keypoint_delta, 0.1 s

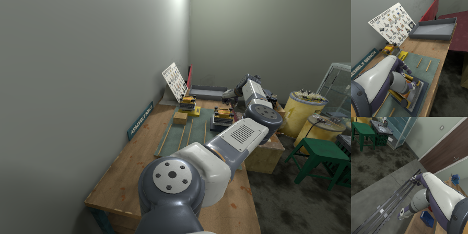R 570 279 -19, 0 100 0, 99 0 12, 96, tips 15 -12 123, 21 106 124, 4 106 125, -13 107 122, -28 104 102. L 336 400 796, 20 96 20, 61 4 -79, 15, tips 15 -26 124, 15 -68 125, 7 -43 74, -10 -40 66, -21 -39 60. Base. Head 83 31. Camera 552, 0 52 85, 100 0 0

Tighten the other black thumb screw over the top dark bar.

R500500500 L508504495504498506492498508t501500500i500499499m500500500l500500499 B500500500
